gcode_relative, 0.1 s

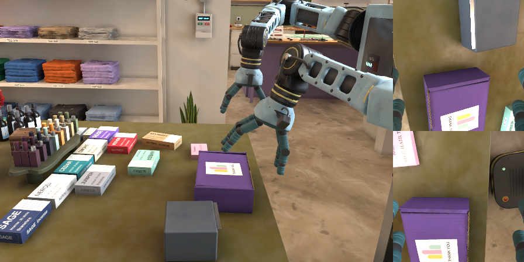R 401 -230 196, 7 -1 -100, -98 17 -7, 112, tips 19 -66 131, 19 66 131, -19 66 131, -19 -66 131. L 463 105 194, 37 -7 -93, 91 -16 37, 112, tips 19 66 131, 19 -66 131, -19 -66 131, -19 66 131. Base. Camera 679 800 512, -12 -93 -35, -99 12 2

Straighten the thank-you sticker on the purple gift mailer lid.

M2
